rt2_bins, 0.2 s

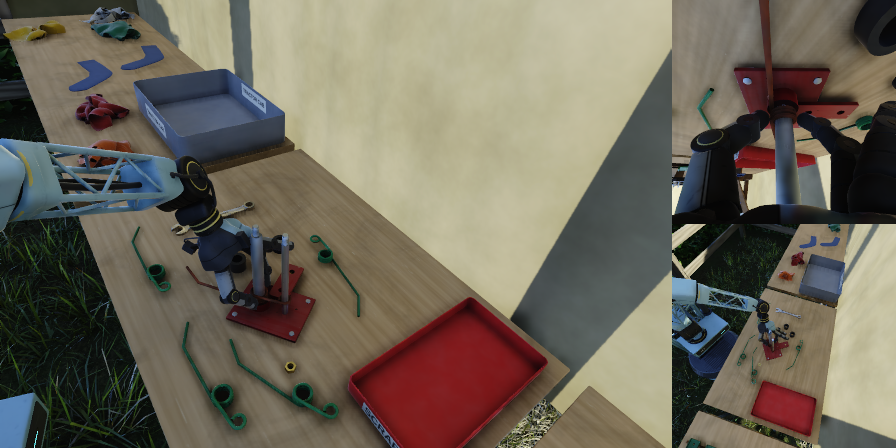R 613 273 56, 43 -24 -87, 61 79 8, 37, tips 0 -32 176, 30 122 160, 0 28 179, -30 121 160. Base. Camera 535 -294 716, 30 71 -64, 94 -33 9

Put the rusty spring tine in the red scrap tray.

0 128 128 128 128 128 128 222 128 128 128 128 128 128 128 131 127 128 128 128 128 128 128
